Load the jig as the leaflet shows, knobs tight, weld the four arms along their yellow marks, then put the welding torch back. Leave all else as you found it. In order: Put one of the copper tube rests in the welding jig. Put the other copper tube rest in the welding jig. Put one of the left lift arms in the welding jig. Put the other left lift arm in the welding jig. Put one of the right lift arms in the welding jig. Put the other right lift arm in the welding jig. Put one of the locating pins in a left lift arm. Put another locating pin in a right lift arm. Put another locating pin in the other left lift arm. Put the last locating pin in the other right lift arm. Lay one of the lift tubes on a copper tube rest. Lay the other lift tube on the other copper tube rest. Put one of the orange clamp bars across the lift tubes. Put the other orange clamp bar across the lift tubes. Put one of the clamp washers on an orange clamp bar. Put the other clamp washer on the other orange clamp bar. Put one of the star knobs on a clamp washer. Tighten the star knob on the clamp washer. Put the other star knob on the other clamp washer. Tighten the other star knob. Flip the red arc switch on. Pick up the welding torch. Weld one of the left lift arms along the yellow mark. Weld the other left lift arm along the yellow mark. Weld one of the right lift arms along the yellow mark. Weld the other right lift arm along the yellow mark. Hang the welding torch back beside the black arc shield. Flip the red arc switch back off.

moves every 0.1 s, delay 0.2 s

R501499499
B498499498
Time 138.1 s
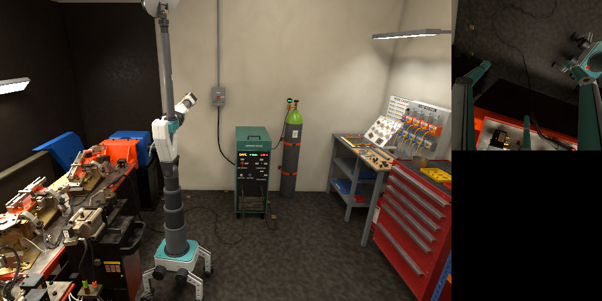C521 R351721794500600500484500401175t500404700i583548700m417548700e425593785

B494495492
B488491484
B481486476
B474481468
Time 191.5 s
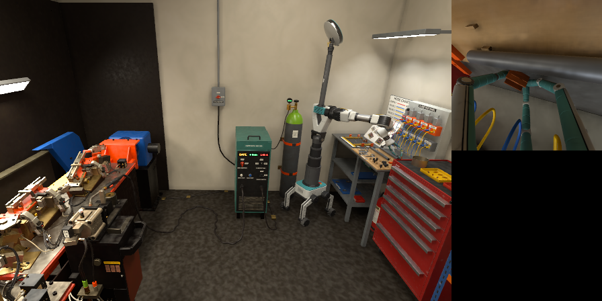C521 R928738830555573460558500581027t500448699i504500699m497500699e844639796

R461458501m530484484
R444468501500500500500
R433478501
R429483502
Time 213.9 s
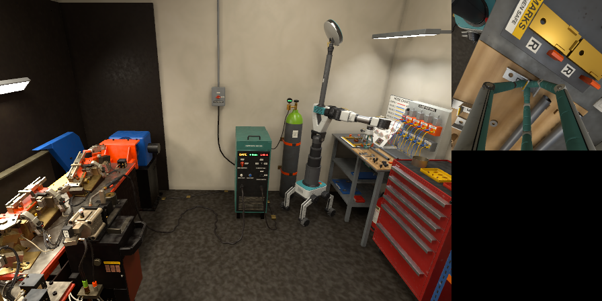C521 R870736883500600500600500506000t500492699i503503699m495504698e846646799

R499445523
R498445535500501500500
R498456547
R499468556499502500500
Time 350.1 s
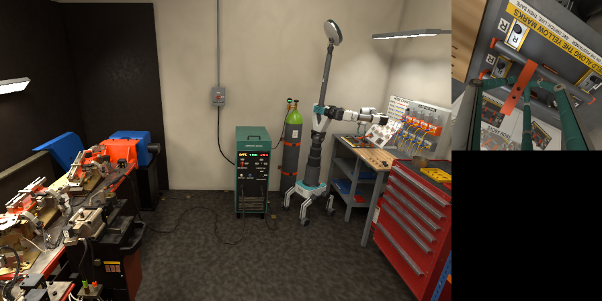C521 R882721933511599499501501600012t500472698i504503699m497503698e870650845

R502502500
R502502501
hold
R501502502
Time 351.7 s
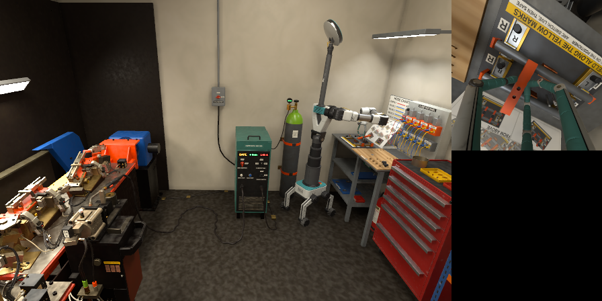C521 R882721933511599499501501600012t500472698i504503699m497503698e870650845

R499488500
R499487500
hold
hold
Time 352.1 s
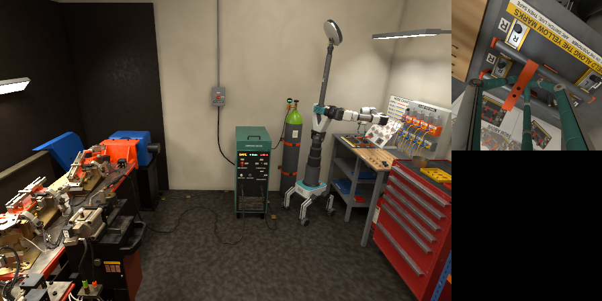C521 R882720933511599499501501600012t500472698i504503699m497503698e870649845

hold
hold
R499501500500499503500
R500504500501499505500
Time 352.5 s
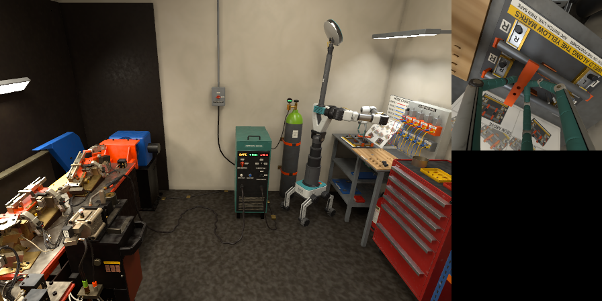C521 R882718933510599499501501600012t500472698i504503699m497503698e870649845

R500508500501499505500
R499509500500499503500
R498506501
hold
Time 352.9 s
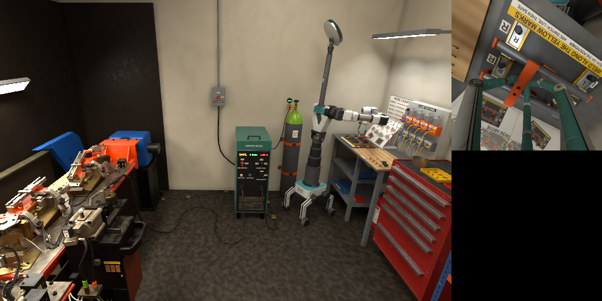C521 R882720933506600500500500600012t500472698i504503699m497503698e870650844

hold
hold
hold
R498502501
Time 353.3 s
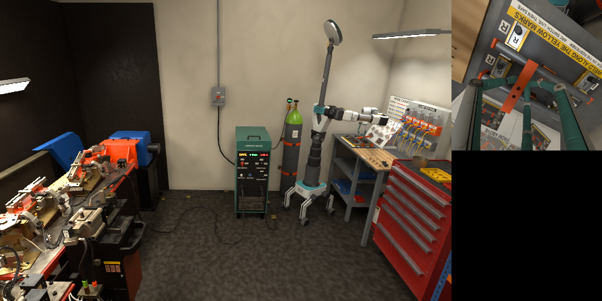C521 R882721933505600500500500600012t500472698i504503699m497503698e870650845

R498501500
hold
R499501499
hold
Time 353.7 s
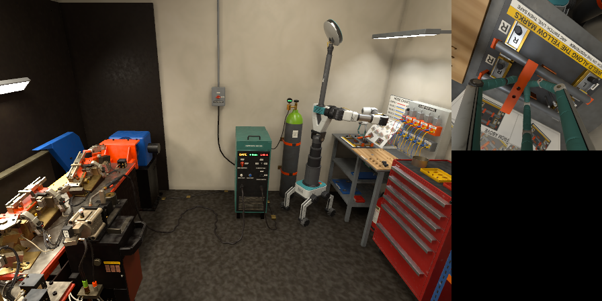C521 R882721933505600500500501600012t500472698i504503699m497503698e870651845

R500501500
hold
hold
R500502501
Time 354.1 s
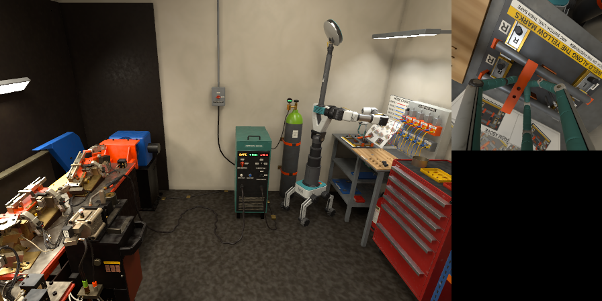C521 R882721933505600500500500600012t500472698i504503699m497503698e870650845

hold
R500502502
hold
R499501502
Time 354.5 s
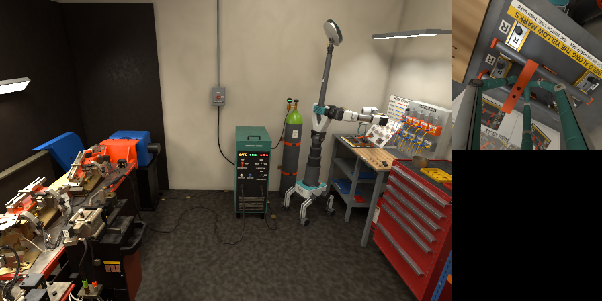C521 R882721933505600500500500600012t500472698i504503699m497503698e870651845

hold
R498501501
hold
hold
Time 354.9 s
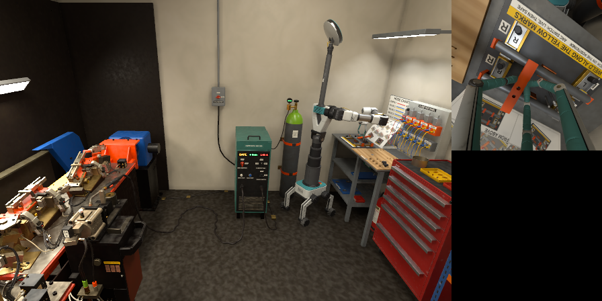C521 R882721933505600499500501600012t500471698i504502699m497502698e870651845

R499501500
hold
hold
R498501501
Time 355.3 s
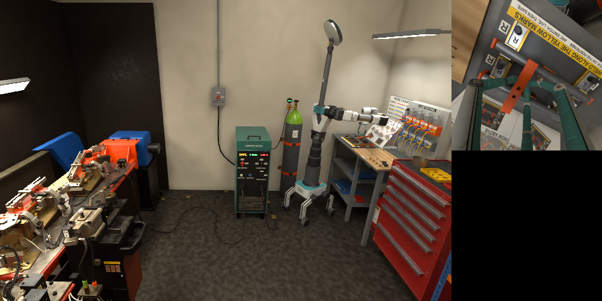C521 R882721933505600499500501600012t500472698i504503699m497503698e870651845

R497502501
R497502500
R498501499
hold
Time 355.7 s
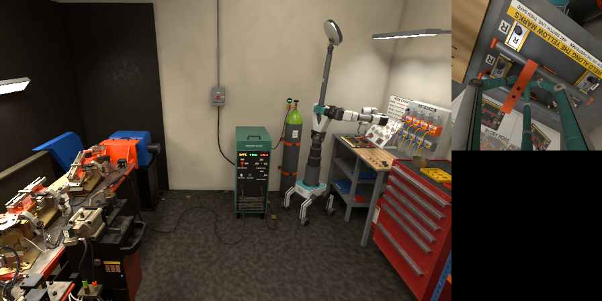C521 R882721933506600500500500600012t500472698i504503699m497503698e870651845

R500501498
R500501499
R501501499
R501501500
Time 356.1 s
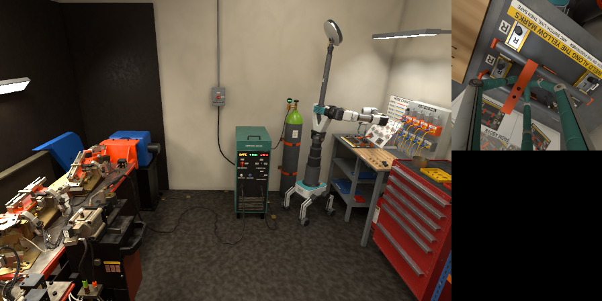C521 R882721933505600500499500600012t500472698i504503699m497503698e870651844

R501501501
R501502502
hold
R500502503
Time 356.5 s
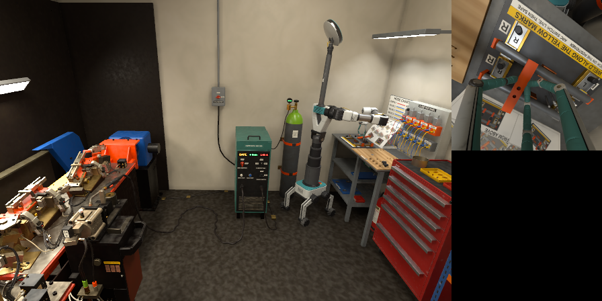C521 R882721933505600500500500600012t500472698i504503699m497503698e870651845

R499502503
R498502502
R497501501
R497501500
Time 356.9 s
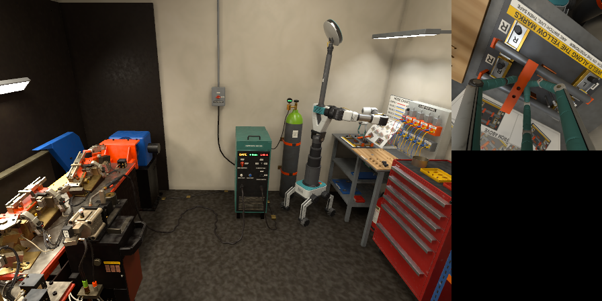C521 R882721933505600499500501600012t500472698i504502699m497503698e870651845

R497501500
R498501500
R499501500
hold
hold
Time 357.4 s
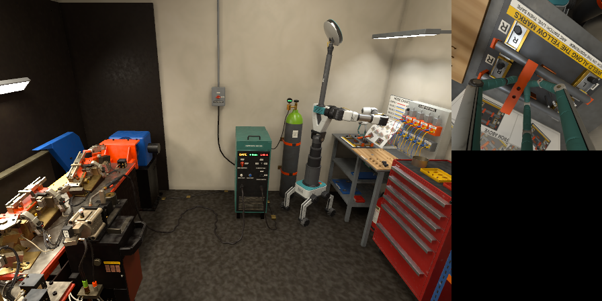C521 R882721933506600500500500600012t500472698i504503699m497503698e870651845

R499494500
R499487500
R499486500
hold
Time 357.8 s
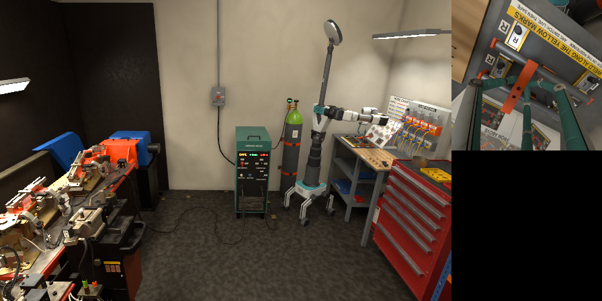C521 R882721933505600500500500600012t500472698i504503699m497503698e870650845

hold
R498497500500500500500
hold
hold
